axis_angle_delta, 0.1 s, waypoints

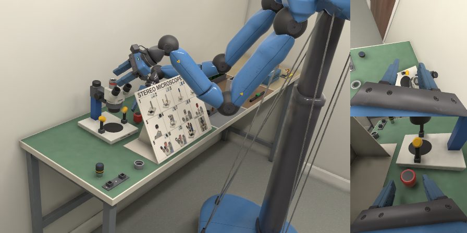R 612 -25 59, 20 75 -63, 97 -26 0, 68. L 658 267 331, 76 7 -64, 40 -83 38, 47. Base. Camera 362 1542 857, 5 -89 -46, -99 -11 11

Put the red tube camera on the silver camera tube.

right position: 0.7 1.7 -1.4; rotation: -0.68 -0.70 -0.23 0.4
left position: 0.1 0.0 0.0
base: 0.0 0.0 0.0
